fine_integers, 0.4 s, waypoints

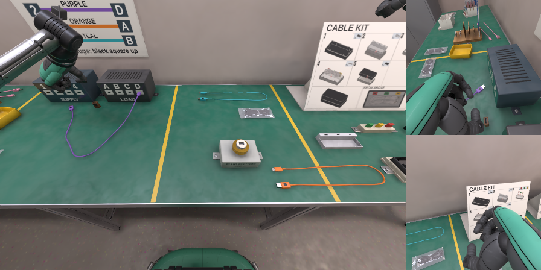R 550 -335 325, 26 34 -90, 78 -62 0, 11, tips 17 29 106, 17 65 107, 6 43 74, -10 40 66, -21 39 60. L 660 451 116, 43 8 -90, 28 -96 4, 11, tips 18 -29 106, 18 -66 108, 7 -44 74, -10 -40 66, -21 -39 60. Base. Head 0 35. Camera 192 0 389, 65 0 -76, 0 -100 0
55021,-33498,32474,-26062,-12505,-5798,1071,1711,2866,10628,1747,6528,10746,625,4345,7443,-1011,4031,6633,-2134,3938,5987,66018,45082,11629,-30068,-4390,-7090,1104,1756,-2871,10644,1799,-6554,10830,666,-4396,7439,-1018,-4040,6605,-2113,-3919,5963,0,0,0,-9,6175

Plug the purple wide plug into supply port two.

55031,-33499,32469,-26062,-12504,-5795,1083,1713,2809,10627,1727,6511,10781,618,4348,7411,-1014,4032,6641,-2070,3940,5934,65011,52821,2702,-27562,-9242,-6634,1108,1761,-2870,10648,1801,-6559,10826,665,-4399,7447,-1020,-4048,6629,-2042,-3929,5889,2,7,-1,-12,6166
